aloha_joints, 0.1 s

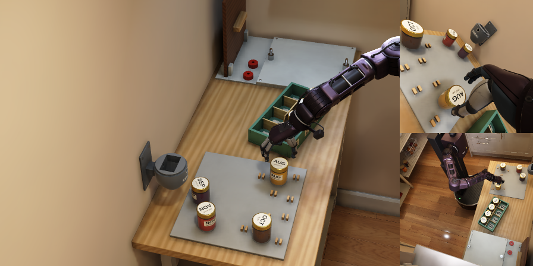R joints 95 56 -109 113 62 -44 40, 504 -147 112, 0 0 -100, 86 50 0, 64, tips 13 1 105, 20 77 105, 6 77 105, -9 34 55, -18 32 50. Torso joints 694. Base. Camera 37 1151 1417, 37 -66 -66, -89 -45 -4
[1.650, 0.972, -1.906, 1.977, 1.086, -0.761, 0.703, 0.79, 0.013, 0.001, 0.105, 0.020, 0.077, 0.105, 0.006, 0.077, 0.105, -0.009, 0.034, 0.055, -0.018, 0.032, 0.050, 0.694, 0.000, 0.000, 0.000]

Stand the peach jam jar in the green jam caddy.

[1.650, 0.973, -1.906, 1.975, 1.088, -0.760, 0.700, 0.79, 0.013, 0.001, 0.105, 0.020, 0.078, 0.105, 0.006, 0.077, 0.105, -0.009, 0.033, 0.055, -0.017, 0.032, 0.049, 0.694, 0.000, 0.000, 0.000]
